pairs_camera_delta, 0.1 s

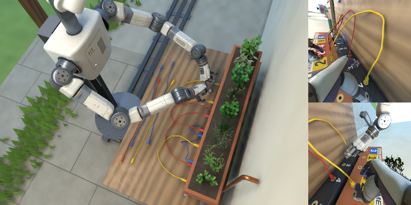R 299 -26 1373, 73 50 46, 36 -86 36, 17, tips 18 25 107, 17 69 107, 7 44 74, -10 41 66, -21 39 60. L 370 -130 1527, 79 39 48, 36 -92 16, 96, tips 16 12 123, 24 -106 124, 6 -104 126, -10 -40 66, -21 -40 59. Base. Camera 1422, -10 -42 -90

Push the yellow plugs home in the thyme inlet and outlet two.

R: position x=+0 y=+0 z=+0 grip=+1 thumb thumb_x=+0 thumb_y=-1 thumb_z=+2 index index_x=+0 index_y=+2 index_z=+3 middle middle_x=+0 middle_y=+0 middle_z=+2 ring ring_x=+0 ring_y=+0 ring_z=+0 little little_x=-1 little_y=+0 little_z=+0 | L: position x=+0 y=+0 z=+0 thumb thumb_x=+0 thumb_y=+0 thumb_z=+0 index index_x=+0 index_y=+0 index_z=+0 middle middle_x=+0 middle_y=-3 middle_z=+0 ring ring_x=+0 ring_y=+0 ring_z=+0 little little_x=+0 little_y=+0 little_z=+0 | base forward=+0 left=+0 turn_left=+0.0
